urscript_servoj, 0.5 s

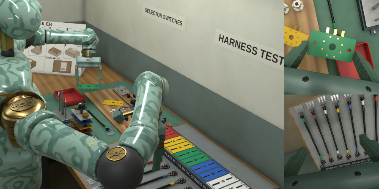R joints 108 74 -83 127 145 -125 98, 381 -321 188, 0 0 -100, 0 100 0, 110. L joints 100 65 -95 78 149 -110 114, 493 403 108, -15 -36 -92, -92 39 -1, 93. Torso joints 288. Base. Camera -77 -1044 764, 47 78 -41, 87 -49 6
servoj([1.8789, 1.2887, -1.4445, 2.2106, 2.5346, -2.1880, 1.7170]) # right
rq_move(0) # right
servoj([1.7513, 1.1361, -1.6520, 1.3602, 2.6023, -1.9161, 1.9938]) # left
rq_move(40) # left
set_torso([0.288])
set_base([0.000, 0.000, 0.0000])

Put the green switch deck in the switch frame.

servoj([1.8733, 1.1689, -1.6541, 1.7549, 2.8027, -2.2571, 1.8973]) # left
rq_move(65) # left
set_base([0.000, 0.000, 0.0001])
